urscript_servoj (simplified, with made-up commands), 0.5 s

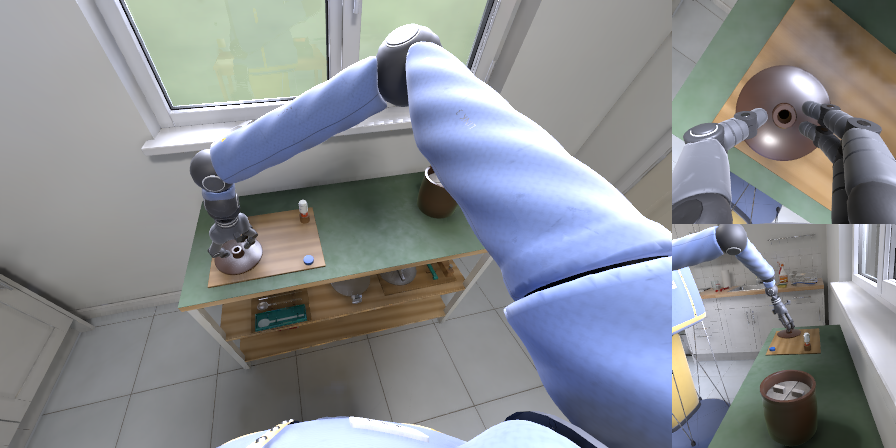R joints 101 -5 -113 99 -56 -9 -119, 663 306 65, 23 21 -95, 67 -74 0, 44, tips 0 -34 177, 15 33 179, -15 32 178. Torso joints 635. Camera 137 -4 711, 69 -3 -72, -4 -100 0
servoj([1.7582, -0.0864, -1.9795, 1.7290, -0.9750, -0.1654, -2.0767])
rq_move(182)
set_thumb([0.000, -0.034, 0.177])
set_index([0.015, 0.033, 0.179])
set_middle([-0.015, 0.032, 0.178])
set_torso([0.635])

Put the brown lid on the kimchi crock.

servoj([1.7378, -0.0910, -1.9946, 1.7205, -0.9615, -0.1836, -2.0847])
rq_move(179)
set_thumb([0.000, -0.034, 0.176])
set_index([0.015, 0.033, 0.178])
set_middle([-0.015, 0.033, 0.178])
